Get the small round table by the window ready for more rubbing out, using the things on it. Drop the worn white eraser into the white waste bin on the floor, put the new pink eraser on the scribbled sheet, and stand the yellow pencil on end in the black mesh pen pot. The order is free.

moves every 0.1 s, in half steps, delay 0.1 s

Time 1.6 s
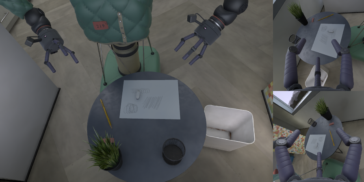C558 R416631362555536425417521449102e350528408 L530639366429558461449495586079e573518411

L459526502507538478500
L459526502507538478500
L459526502505540476497
L460526500503540475494
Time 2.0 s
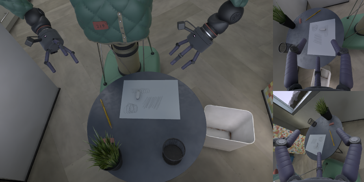C558 R416631362555536425417521449102e350528408 L522644366430569481471497596074e568518403

L460526500501540476500
L460526500499538477497
L462528501498538476500
L463528500496538475497
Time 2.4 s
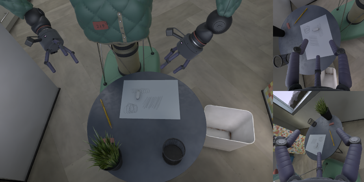C558 R416631361555536425417521449102e350528408 L515650365439579498495499600067e561518394

L463526500493538475500
L461526499491538476500
L461526499491538476500
L461528499488538476494
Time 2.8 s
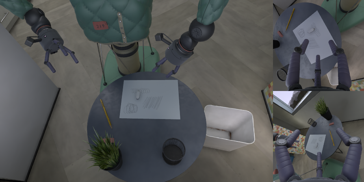C558 R416631361555536425417521449102e350528408 L508655365453588508519502598064e554519386

L462526497488538476500
L462526497485538476497
L464526495484536478500
L464528495481536478497e432520504
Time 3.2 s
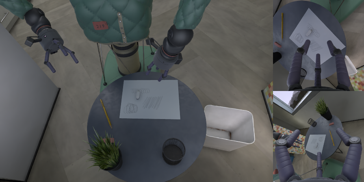C558 R416631361555536425417521449102e350528408 L502661364469594510542504590055e544520379

L464528495480536480500
L464528495477536481500
L462528494477534481500
L463530493474534481495
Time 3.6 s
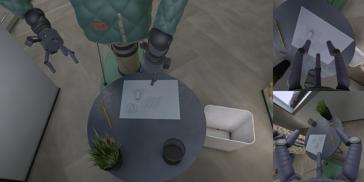C558 R416631362555536425417521449102e350528408 L495666363482598503562509578052e532524381

L464532495473534483500
L464532495472534484497
L465532497475532487500e450546557
L471528496476528489500e463540540
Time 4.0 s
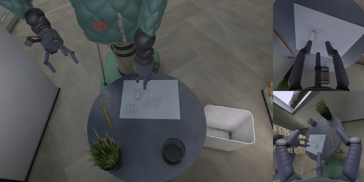C558 R416631362555536425417521449102e350528408 L488672361492599490578512561044e520531392

L474528495477524491500e471536516
L478530493478522493500e481534496
R502496501 L477534491478522493500e482538484
L477538488476522495497e484544481
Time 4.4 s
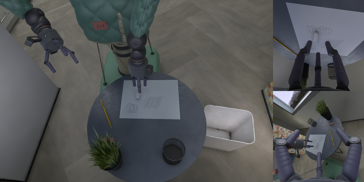C558 R416631362555536425417521449102e350528408 L483678360496597477587515547044e514538397

L482542487481518496500e486550485
L490538487484514498500e494548485
L498524493e500530490
Le502512494
